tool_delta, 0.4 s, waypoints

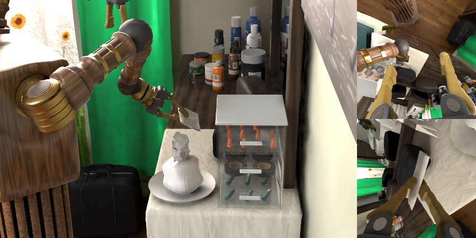R -11 818 1755, 81 59 6, -59 81 -5, 1. L -207 533 1806, 0 100 0, -55 -1 84, 100. Camera 1223, -1 43 90, 100 3 0

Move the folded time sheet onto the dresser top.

R480577563483495497499 L500500500
